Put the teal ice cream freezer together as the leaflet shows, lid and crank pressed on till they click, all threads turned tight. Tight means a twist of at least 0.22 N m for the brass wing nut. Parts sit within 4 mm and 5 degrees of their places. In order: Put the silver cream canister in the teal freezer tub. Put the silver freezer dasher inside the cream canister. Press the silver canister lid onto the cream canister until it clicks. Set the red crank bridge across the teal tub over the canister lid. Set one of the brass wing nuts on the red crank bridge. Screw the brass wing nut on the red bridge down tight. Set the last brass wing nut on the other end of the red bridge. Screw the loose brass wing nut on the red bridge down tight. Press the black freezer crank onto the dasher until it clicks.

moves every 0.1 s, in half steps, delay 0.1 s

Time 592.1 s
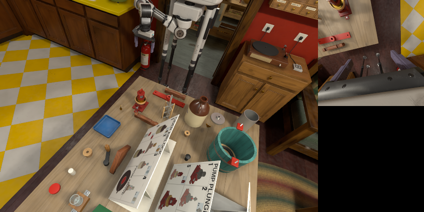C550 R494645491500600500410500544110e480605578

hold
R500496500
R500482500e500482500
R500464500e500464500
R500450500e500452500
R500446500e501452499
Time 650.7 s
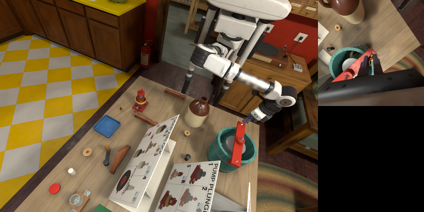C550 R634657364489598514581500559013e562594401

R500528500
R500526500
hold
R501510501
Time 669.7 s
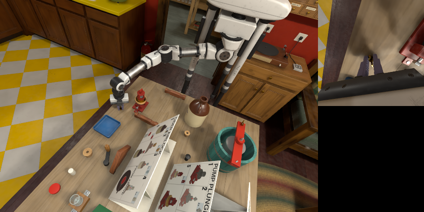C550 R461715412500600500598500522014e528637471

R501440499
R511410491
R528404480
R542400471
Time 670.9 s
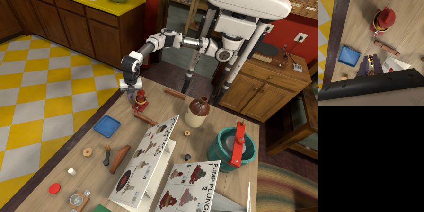C550 R486664396500600500597500522014e527611476

R558408461
R562412460
R565422457
R567436454
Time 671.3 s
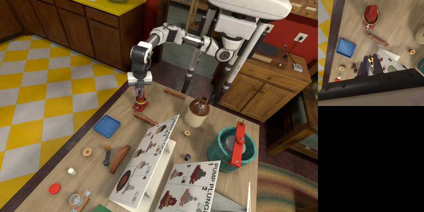C550 R498646388500600500597500522014e528602471

R572448453
R577462450
R583476447
R589492441
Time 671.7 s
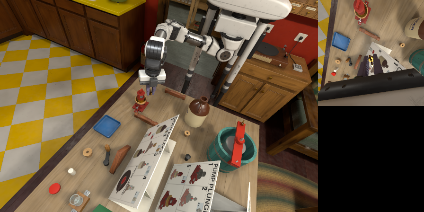C550 R513636378500600500597500522014e530596464

R590506440
R594514438
R596518440
R597518438
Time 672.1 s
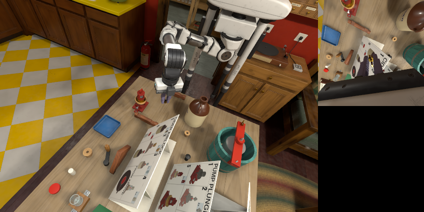C550 R531637366500600501597500522014e531596453

R596520437
R597520435
R597520435
R596518437
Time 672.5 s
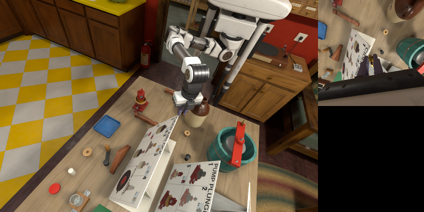C550 R551641352500600501597500522014e535596438

R594518438
R596518437
R598520437
R597520438
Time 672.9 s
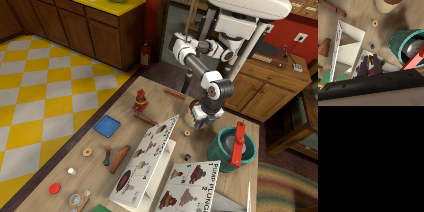C550 R570645339500600500597500522014e543597423

R597518438
R596518437
R596520437
R594520438499502501500
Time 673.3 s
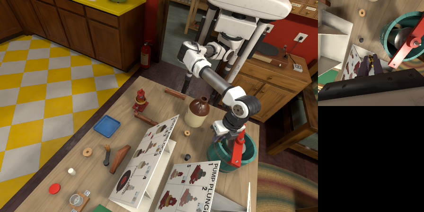C550 R590649327500600501597500522014e554599407

R591518441
R576514451
R555510464
R532506478
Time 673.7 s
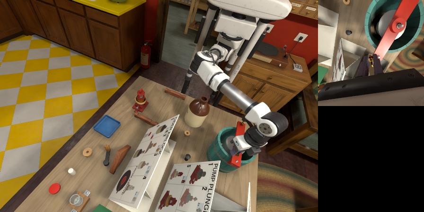C550 R606652315499600500598501521014e567600395

R518504487
R508502494
hold
hold
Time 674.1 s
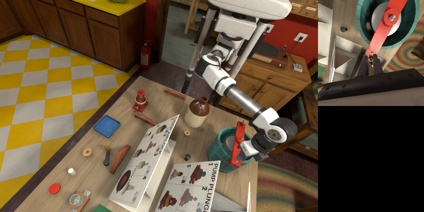C550 R610653313500600500598500521014e570601394

hold
hold
R503516500
R504532499
R504540499
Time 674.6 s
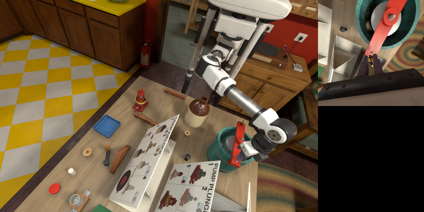C550 R610656313500600500598500521014e570602393

R503532497
R503528500
R501526501
R500518500
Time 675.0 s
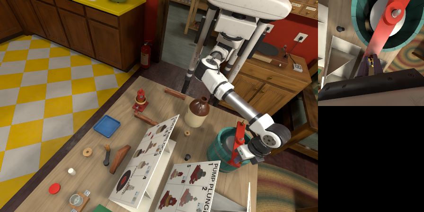C550 R611662313499600500598501521014e569605393

hold
hold
R500506500500542500500
R500506500500586500500
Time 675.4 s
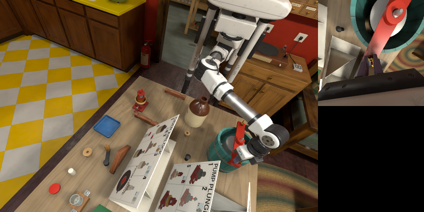C550 R611662313500600500599501513014e569605393

R500506500500612500500
R499506499500608500533
R499506499500570500500
R499506499500530500500
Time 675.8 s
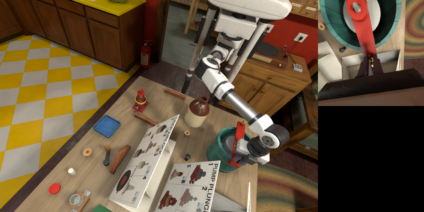C550 R611662313500600500586500449019e570604393

hold
hold
hold
R501498499
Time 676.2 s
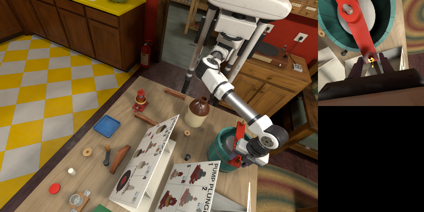C550 R611663313500600500584500446047e570604393

R508490497
R518480496
R528482511500496500500
R534492528500490500500
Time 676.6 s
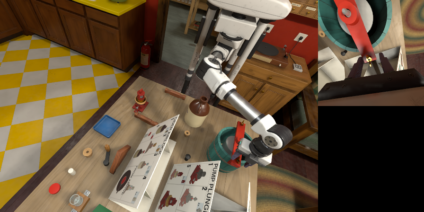C550 R614660313500600500585500447047e571602392

R534500522500486500500
R534500503500486500500
R535500481500486500500
R531502471500486500500
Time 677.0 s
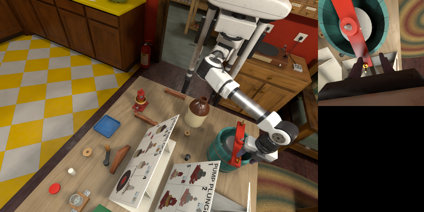C550 R620660314499600500589501455047e573602391

R514502469501486499500
R494502469500486500500
R480500463499486499500
R474500461499486499500
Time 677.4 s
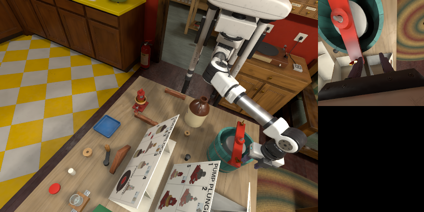C550 R621660308500600500593500464047e579604388

R470502473500486500500
R467502496499486501500
R463500517499486501500
R465500530499486501500
